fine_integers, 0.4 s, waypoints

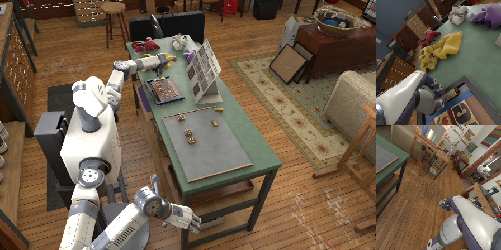R 403 -381 269, 0 0 -100, 100 0 0, 96, tips 15 -12 123, 21 106 124, 4 106 125, -13 107 122, -28 104 102. L 318 877 52, 0 0 -100, 33 -94 0, 8, tips 15 -34 124, 24 -56 126, 7 -57 126, -10 -40 66, -21 -39 59. Base. Camera 363 -861 1249, 7 71 -70, 100 -7 3
40253,-38149,26938,-22215,-22211,-2,9600,1495,-1205,12306,2110,10567,12423,395,10634,12532,-1254,10670,12162,-2809,10438,10221,31841,87730,5168,-30955,-5304,7,786,1528,-3364,12436,2369,-5568,12593,681,-5734,12581,-992,-3988,6628,-2124,-3918,5942,0,0,0

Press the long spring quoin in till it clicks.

40251,-38133,26946,-22216,-22212,-1,9600,1492,-1200,12307,2113,10562,12425,393,10631,12533,-1256,10666,12164,-2810,10436,10223,31833,87736,4416,-30959,-5301,3,0,1536,-4108,12438,2375,-5128,12572,581,-5025,12481,-998,-3989,6645,-2101,-3922,5950,1,-2,0
